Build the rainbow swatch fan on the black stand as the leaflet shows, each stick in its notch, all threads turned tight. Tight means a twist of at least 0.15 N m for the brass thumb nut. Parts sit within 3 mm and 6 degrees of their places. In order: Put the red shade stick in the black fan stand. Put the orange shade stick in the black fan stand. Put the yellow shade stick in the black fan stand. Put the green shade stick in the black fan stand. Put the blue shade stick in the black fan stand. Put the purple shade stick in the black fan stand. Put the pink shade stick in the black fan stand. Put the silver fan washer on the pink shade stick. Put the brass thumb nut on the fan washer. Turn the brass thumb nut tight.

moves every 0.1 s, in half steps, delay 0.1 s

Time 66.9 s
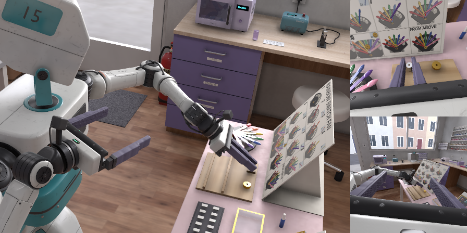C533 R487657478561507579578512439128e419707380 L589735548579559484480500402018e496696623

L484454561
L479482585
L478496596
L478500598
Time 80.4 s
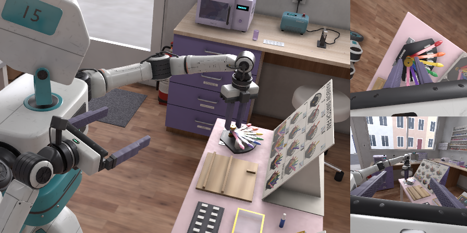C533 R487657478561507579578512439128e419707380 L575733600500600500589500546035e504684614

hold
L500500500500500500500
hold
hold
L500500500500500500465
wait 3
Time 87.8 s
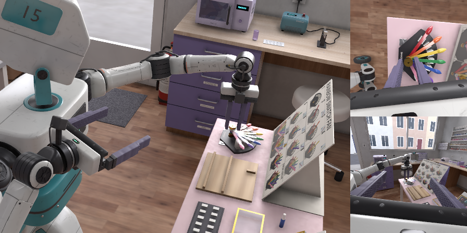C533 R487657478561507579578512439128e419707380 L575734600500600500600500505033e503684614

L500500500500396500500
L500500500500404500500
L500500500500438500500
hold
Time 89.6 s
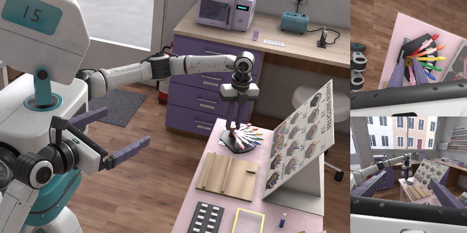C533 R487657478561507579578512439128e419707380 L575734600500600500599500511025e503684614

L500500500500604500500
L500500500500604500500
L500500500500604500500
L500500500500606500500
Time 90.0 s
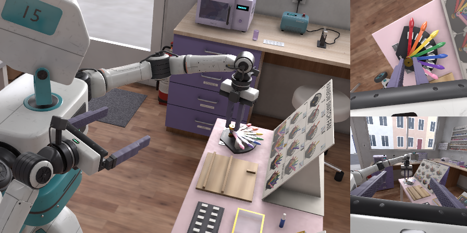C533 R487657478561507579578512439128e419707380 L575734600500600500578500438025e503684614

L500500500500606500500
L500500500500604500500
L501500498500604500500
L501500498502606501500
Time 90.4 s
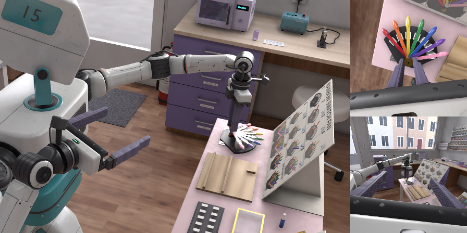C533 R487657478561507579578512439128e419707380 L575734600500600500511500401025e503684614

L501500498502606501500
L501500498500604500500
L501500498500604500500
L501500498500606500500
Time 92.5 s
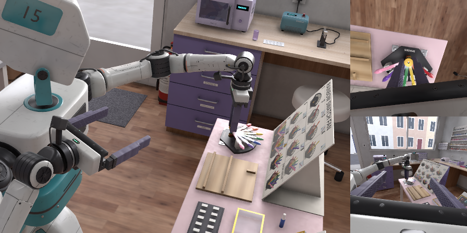C533 R487657478561507579578512439128e419707380 L575734600501600500497500600025e503683615

hold
L500502500500492500500
L500502500500456500500
L500500500500416500500
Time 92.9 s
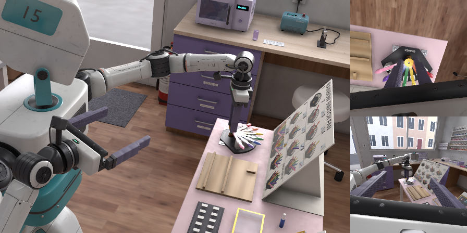C533 R487657478561507579578512439128e419707380 L575734600501600500495500600033e503683615

L500500500499398502500
L500500500500396500500
L500500500500396500500
L499500502500396500500e500496500
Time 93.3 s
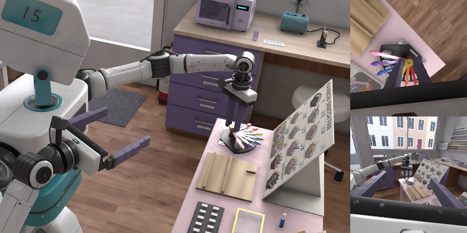C533 R487657478561507579578512439128e419707380 L575734600500600500433500574033e503683614

L500500500500396500500
L500500500500396500500
L500500500500394500500
L500500500500394500500
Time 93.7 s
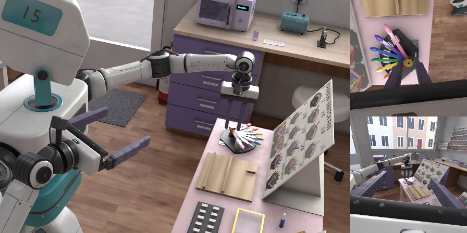C533 R487657478561507579578512439128e419707380 L575734600500600500400500505033e503683614

L500500500501396498500
L500500500501396498500
L500500500500396500500
L500500500498396499500
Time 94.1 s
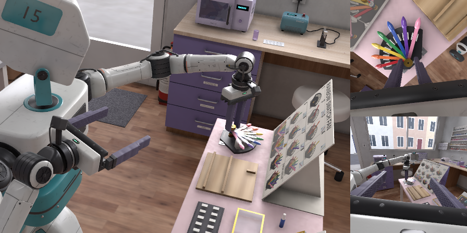C533 R487657478561507579578512439128e419707380 L575734600500600500426500433033e503683614

L500500500500396500500
L500500500500394500500
L501500498500394500500
L500500500500396500500
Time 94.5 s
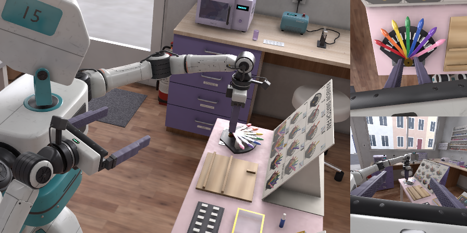C533 R487657478561507579578512439128e419707380 L575734600500600500495500400033e504684614

L499500502500396500500
L500500500500396500500e499496502
L500500500500396500500
L500500500500396500500
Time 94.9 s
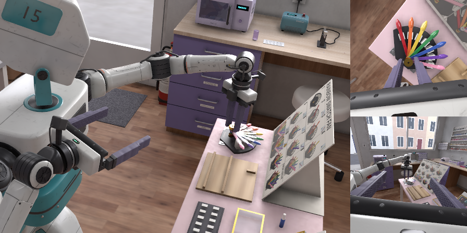C533 R487657478561507579578512439128e419707380 L575734600500600499567500426033e503684614

L500502500500394500500
L500500500502394501500
L500500500502396501500
L500500500500396500500
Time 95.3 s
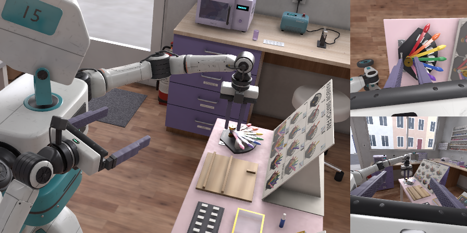C533 R487657478561507579578512439128e419707380 L575734600500600500600500496033e503684614

L500500500500396500500
L500500500500402500500
L500500500500438500500
hold
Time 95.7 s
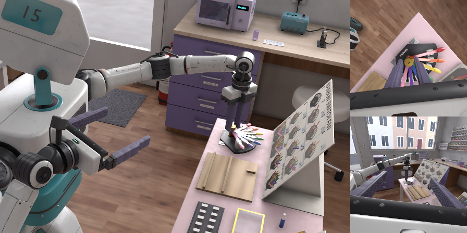C533 R487657478561507579578512439128e419707380 L575734600500600500575500566033e504684614

hold
hold
L500500500500500500467
hold
hold
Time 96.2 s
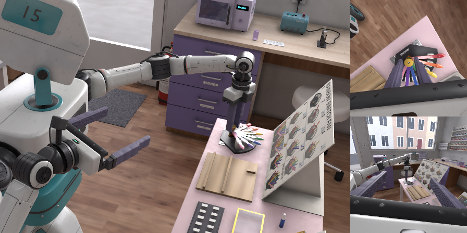C533 R487657478561507579578512439128e419707380 L575734600500600500568500573033e504685614

hold
hold
hold
L501500498500524500500
L500500500500566500500
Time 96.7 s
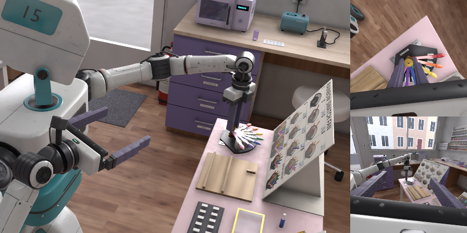C533 R487657478561507579578512439128e419707380 L575734600500600500568500573025e504685614

L500500500500594500500
L500500500500602500500
L500500500500604500500
L501500498500606500500
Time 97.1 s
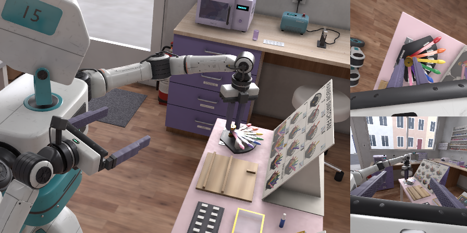C533 R487657478561507579578512439128e419707380 L575734600500600500598500521025e503684614

L501500498500606500500
L500500500500604500500
L500500500500604500500
L500500500500606500500
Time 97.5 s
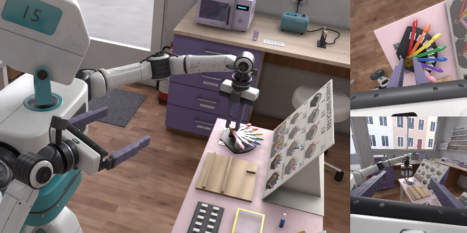C533 R487657478561507579578512439128e419707380 L575734600500600500584500445025e503684614

L501500498500606500500
L501498498500604500500
L501498498500604500500
L500498500500606500500
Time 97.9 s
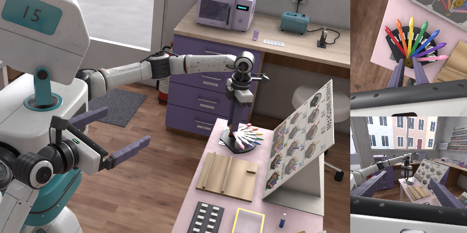C533 R487657478561507579578512439128e419707380 L575734600500600500521500402025e503684614

L500498500500606500500
L501498498502604501500
L501498498502604501500
L501498498500604500500
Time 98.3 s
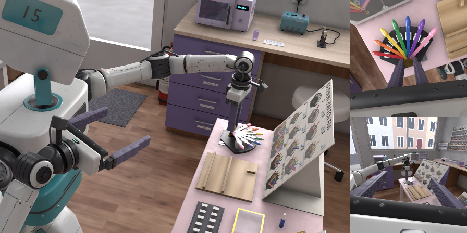C533 R487657478561507579578512439128e419707380 L575734600500600500445500416025e503684614

L501498498500606500500
L501498498500606500500e494492504
L501498498500604500500
L501498498500604500500
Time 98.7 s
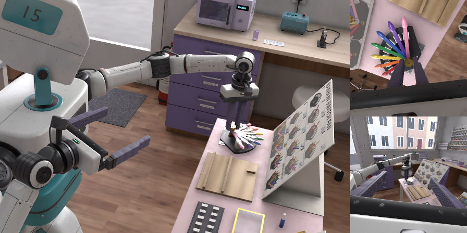C533 R487657478561507579578512439128e418707380 L575734600500600500402500480025e503683614

L501498498500606500500
L499498497500606500500
L499498497499604502500
L499498497499604502500
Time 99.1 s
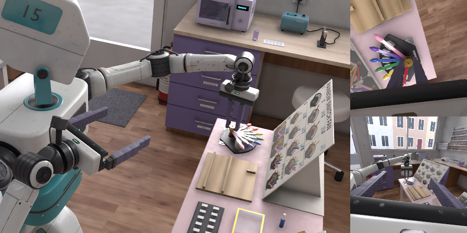C533 R487657478561507579578512439128e418707380 L575734600500600500416500555025e503682615

L499498497500606500500
L499498497500606500500
L499498497500582500500
L499498497500540500500
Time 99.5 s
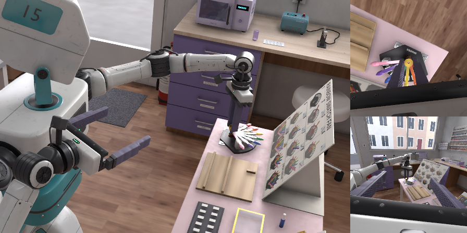C533 R487657478561507579578512439128e418707380 L575734600500600500480500598025e503682615

hold
hold
L498498499500500500510
L498498499500498500508
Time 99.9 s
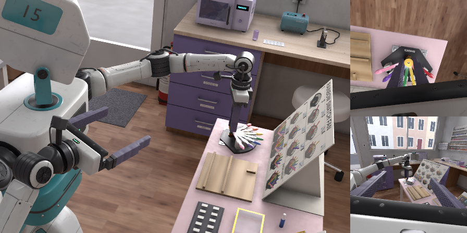C533 R487657478561507579578512439128e418707380 L575734600500600500498500600025e503682615

hold
hold
L500500500502492501500
L502502501500456500500
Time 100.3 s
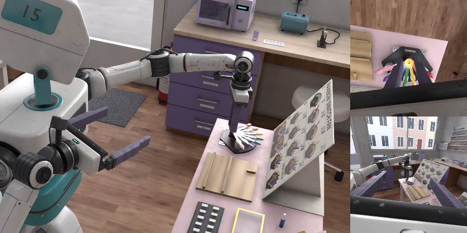C533 R487657478561507579578512439128e418707380 L575734600501600500496500600033e503682615

L500502500500418500500
L499500502500400500500
L500500500500396500500
L500500500500394500500
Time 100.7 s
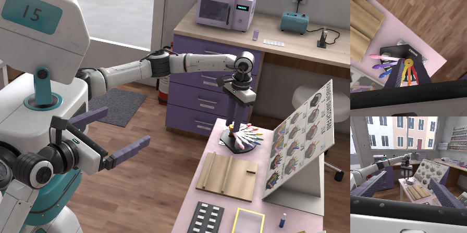C533 R487657478561507579578512439128e418707380 L575734600500600500441500580033e503682614

L500500500500396500500
L500500500500396500500
L500500500498396499500
L500500500498396499500
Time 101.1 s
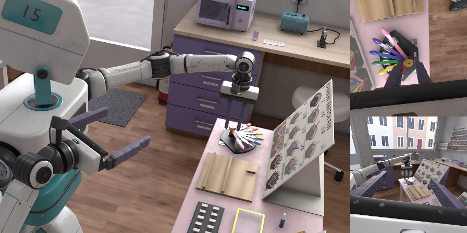C533 R487657478561507579578512439128e418707380 L575734600500600500401500515033e503683614

L500500500500394500500
L500500500500394500500e500494500
L500500500500396500500
L499498502500396500500
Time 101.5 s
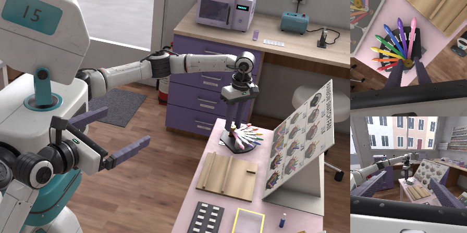C533 R487657478561507579578512439128e418707380 L575734600500600500420500440033e503683614

L500500500500396500500
L500502500500396500500
L500500500500396500500
L500500500501394498500
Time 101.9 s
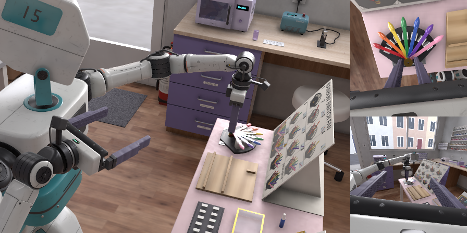C533 R487657478561507579578512439128e419707380 L575734600500600499485499401033e503683614

L500500500501394498500
L500500500500396500500
L500500500499396502500
L501500498500396500500
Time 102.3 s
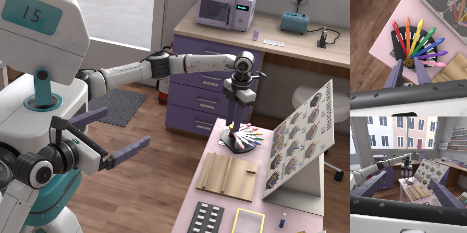C533 R487657478561507579578512439128e419707380 L575734600500600500560500420033e503683614

L500500500500396500500
L500500500500396500500
L500500500500394500500
L500500500500394500500
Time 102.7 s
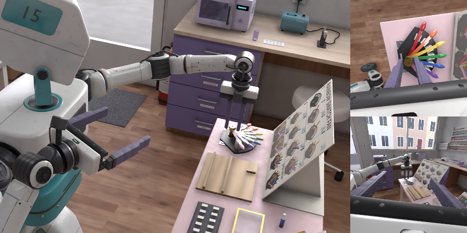C533 R487657478561507579578512439128e419707380 L575734600500600500599500485033e503684614

L499500502500396500500
L500500500500396500500
L500500500500402500500
L500500500500438500500
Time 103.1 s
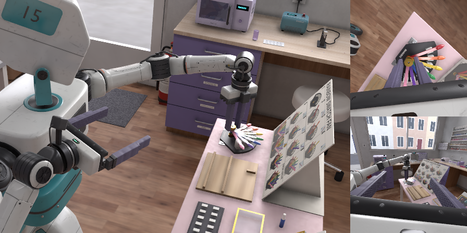C533 R487657478561507579578512439128e419707380 L575734600500600500581500559033e503685614

L500500500
hold
hold
L500500500500500500467
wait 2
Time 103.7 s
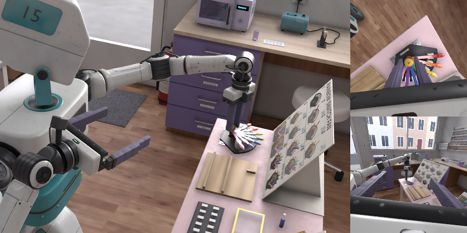C533 R487657478561507579578512439128e419707380 L575734600500600500568500573033e503685614

hold
hold
hold
L498500499499524502500
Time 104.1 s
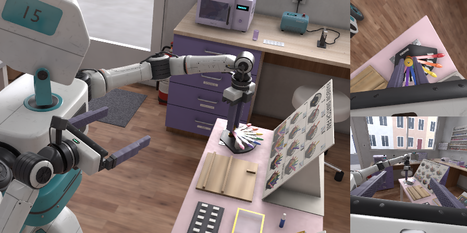C533 R487657478561507579578512439128e419707380 L575734600501600500568499573025e503685614

L498500499499566502500
L498500499500594500500
L500500500500604500500
L500500500500604500500
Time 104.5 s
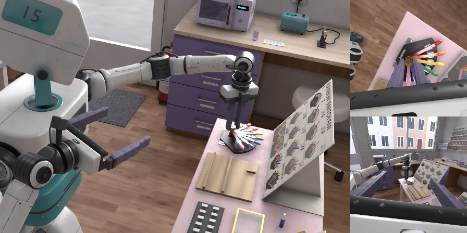C533 R487657478561507579578512439128e419707380 L575734600500600500595500530025e503685614

L500500500500604500500
L500500500500604500500e499488502
L500500500500606500500
L500500500502606501500
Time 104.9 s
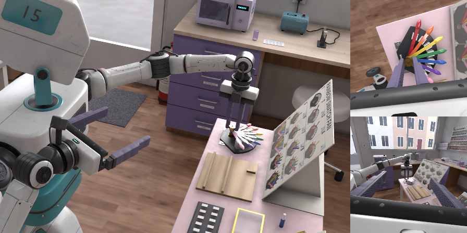C533 R487657478561507579578512439128e418707380 L575734600500600500589499454025e503684614

L500500500502604501500
L500500500500604500500
L500500500500606500500
L501500498502606501500
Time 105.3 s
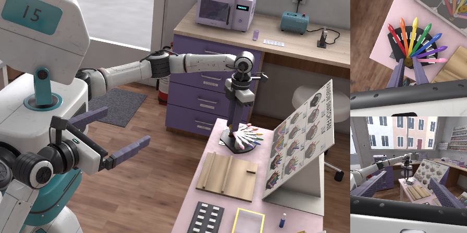C533 R487657478561507579578512439128e418707380 L575734600500600500530500405025e503683615

L501500498502604501500
L501500498500604500500
L501500498500606500500
L501500498500606500500
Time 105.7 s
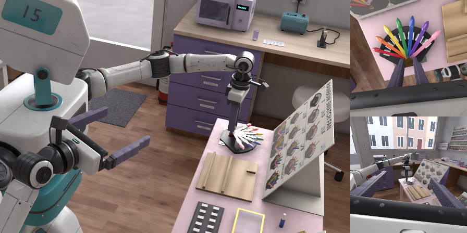C533 R487657478561507579578512439128e418707380 L575734600500600500454500411025e503683614

L501500498500604500500
L501500498500604500500
L501500498500606500500
L501500498500606500500
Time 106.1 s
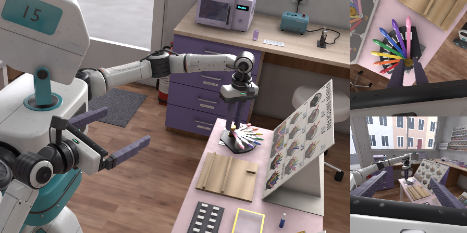C533 R487657478561507579578512439128e418707380 L575734601500600500405500470025e503683614

L499500497500604500500
L499500497500604500500
L499500497500606500500
L499498497500606500500
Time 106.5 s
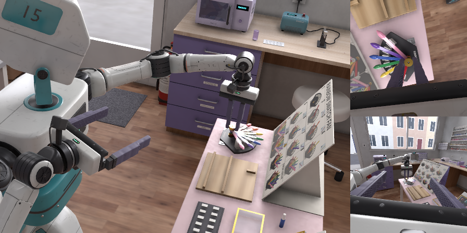C533 R487657478561507579578512439128e418707380 L575734600500600500411500546025e503683614

L499498497500604500500
L499498497500604500500
L499498497500606500500
L499498497502582501500
